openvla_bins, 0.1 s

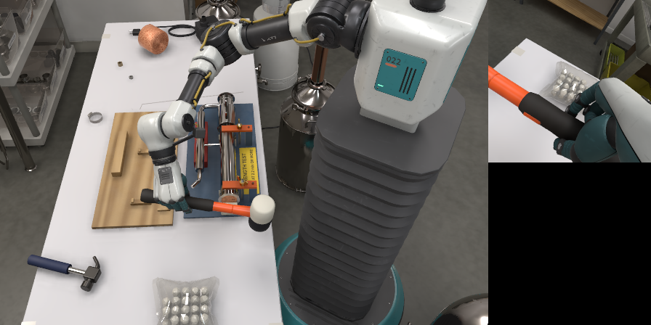R -147 113 1146, 23 61 75, 5 77 -64, 10, tips 16 26 125, 20 57 124, 7 46 60, -10 44 55, -22 42 51. Base. Camera 1870, 0 -66 -76

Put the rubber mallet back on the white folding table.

130 131 134 129 117 118 0 128 128 128 128 128 128 128 128 128 128 128 128 128 128 128 128 128 128
